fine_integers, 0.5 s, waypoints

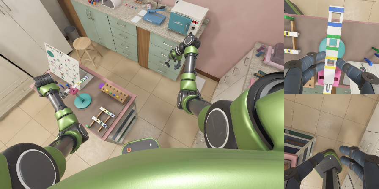R 616 -364 308, 0 -5 -100, -38 -92 4, 30, tips 0 -24 145, 12 23 147, -12 23 147. L 586 463 255, -2 -4 -100, 70 72 -4, 16, tips 0 15 144, 12 -18 146, -12 -18 146. Base. Camera 96 -13 1020, 43 -10 -90, -22 -98 0
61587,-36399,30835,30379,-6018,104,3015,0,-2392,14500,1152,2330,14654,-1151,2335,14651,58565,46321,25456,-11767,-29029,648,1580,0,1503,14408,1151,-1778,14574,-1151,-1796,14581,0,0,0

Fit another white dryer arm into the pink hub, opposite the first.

61576,-36411,30832,30402,-6027,123,3029,0,-2289,14493,1152,2204,14649,-1152,2290,14641,58092,46791,24342,-11882,-28981,492,122,0,-538,13477,1152,211,13755,-1152,245,13807,12,-6,-3
